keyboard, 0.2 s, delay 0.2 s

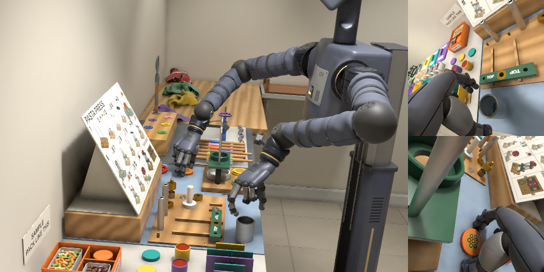R -23 706 1761, -10 99 4, -43 -1 -90, 66, tips 15 6 125, 23 87 125, 6 87 125, -10 40 66, -21 39 60. L 158 626 1302, 6 99 -12, 89 0 45, 71, tips 15 -3 125, 24 -90 125, 6 -90 125, -10 -41 66, -21 -39 60. Base. Camera 1521, 2 31 95, 100 -6 0

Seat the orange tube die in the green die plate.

R> x8 thumb -1 4 0 index 0 -5 0 middle 0 -4 0
